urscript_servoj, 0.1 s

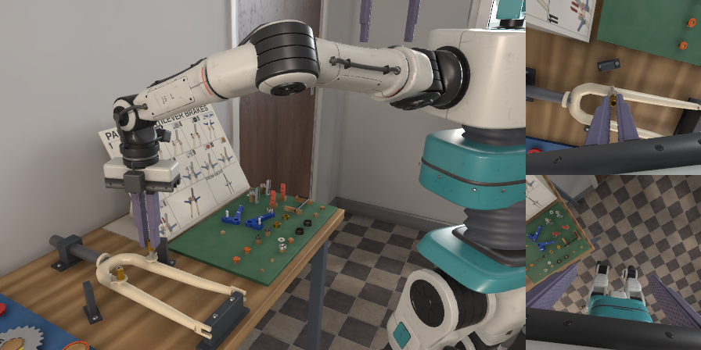R joints 150 -8 -115 61 -24 98 -120, 365 73 470, 0 0 -100, 0 -100 0, 128. L joints 60 113 -88 77 108 -68 -67, 170 727 97, 0 0 -100, -47 -88 0, 11. Torso joints 386. Base. Camera -550 754 513, 87 -32 -37, -34 -94 1
servoj([2.6150, -0.1458, -1.9996, 1.0604, -0.4208, 1.7064, -2.0982]) # right
rq_move(0) # right
servoj([1.0476, 1.9646, -1.5309, 1.3405, 1.8812, -1.1900, -1.1687]) # left
rq_move(233) # left
set_torso([0.386])
set_base([0.000, 0.000, 0.0000])

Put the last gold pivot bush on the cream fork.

servoj([2.6147, -0.1463, -1.9997, 1.0596, -0.4208, 1.7066, -2.0984]) # right
servoj([1.0474, 1.9557, -1.5432, 1.3353, 1.8832, -1.1769, -1.1684]) # left
rq_move(255) # left
